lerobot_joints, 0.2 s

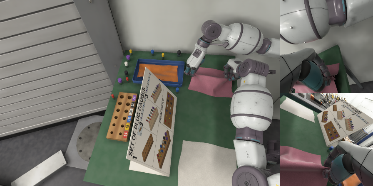R joints 25 29 -4 99 58 -85 -51, 624 -292 54, 5 -3 -100, 47 88 0, 0, tips 22 51 151, 30 69 154, 6 65 153. L joints 52 9 -79 107 26 -68 22, 427 -301 53, 8 -1 -100, -41 91 -4, 0, tips 22 -50 152, 30 -68 154, 6 -66 153. Torso joints 554. Base. Camera 596 404 945, 27 -47 -84, -94 -30 -14
{"right_j1.pos": 24.6, "right_j2.pos": 28.8, "right_j3.pos": -3.6, "right_j4.pos": 99.4, "right_j5.pos": 58.3, "right_j6.pos": -85.3, "right_j7.pos": -50.6, "right_grip.pos": 0, "right_thumb_x.pos": 21.9, "right_thumb_y.pos": 51.0, "right_thumb_z.pos": 151.3, "right_index_x.pos": 29.7, "right_index_y.pos": 68.8, "right_index_z.pos": 154.1, "right_middle_x.pos": 5.7, "right_middle_y.pos": 64.8, "right_middle_z.pos": 152.6, "left_j1.pos": 52.2, "left_j2.pos": 8.8, "left_j3.pos": -79.3, "left_j4.pos": 107.1, "left_j5.pos": 25.9, "left_j6.pos": -67.9, "left_j7.pos": 22.4, "left_grip.pos": 0, "left_thumb_x.pos": 22.1, "left_thumb_y.pos": -49.6, "left_thumb_z.pos": 151.6, "left_index_x.pos": 29.8, "left_index_y.pos": -68.4, "left_index_z.pos": 153.7, "left_middle_x.pos": 6.4, "left_middle_y.pos": -66.4, "left_middle_z.pos": 152.8, "t1.pos": 554.4, "forward.pos": 0.0, "left.pos": 0.0, "turn_left.pos": 0.0}

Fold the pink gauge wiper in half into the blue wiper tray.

{"right_j1.pos": 25.9, "right_j2.pos": 29.1, "right_j3.pos": -3.9, "right_j4.pos": 101.4, "right_j5.pos": 58.3, "right_j6.pos": -87.2, "right_j7.pos": -47.7, "right_grip.pos": 0, "right_thumb_x.pos": 23.1, "right_thumb_y.pos": 64.1, "right_thumb_z.pos": 146.2, "right_index_x.pos": 29.2, "right_index_y.pos": 58.0, "right_index_z.pos": 150.1, "right_middle_x.pos": 5.8, "right_middle_y.pos": 63.6, "right_middle_z.pos": 152.2, "left_j1.pos": 53.3, "left_j2.pos": 9.6, "left_j3.pos": -78.7, "left_j4.pos": 109.7, "left_j5.pos": 26.8, "left_j6.pos": -68.6, "left_j7.pos": 21.5, "left_grip.pos": 0, "left_thumb_x.pos": 23.1, "left_thumb_y.pos": -62.6, "left_thumb_z.pos": 147.1, "left_index_x.pos": 29.3, "left_index_y.pos": -58.3, "left_index_z.pos": 149.9, "left_middle_x.pos": 5.8, "left_middle_y.pos": -64.2, "left_middle_z.pos": 152.2, "t1.pos": 554.5, "forward.pos": -0.1, "left.pos": -0.2, "turn_left.pos": 0.0}
